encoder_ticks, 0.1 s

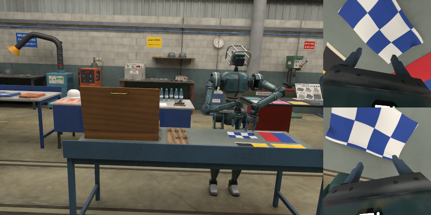R joints 27 17 -64 115 26 -110 40, 312 -35 63, 12 -4 -99, 51 -86 9, 84. L joints 80 20 -110 87 86 -60 -81, 449 41 65, -2 -14 -99, -50 86 -11, 84. Torso joints 485. Base. Camera 2498 -752 663, -98 0 -20, 0 100 3
2357,2238,1314,3361,2344,801,2506,84,2963,2281,796,3041,3021,1370,1121,84,485,0,0,2048

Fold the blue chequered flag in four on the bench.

2340,2210,1333,3334,2318,808,2571,84,2953,2238,804,2982,3055,1342,1005,84,484,0,0,2048
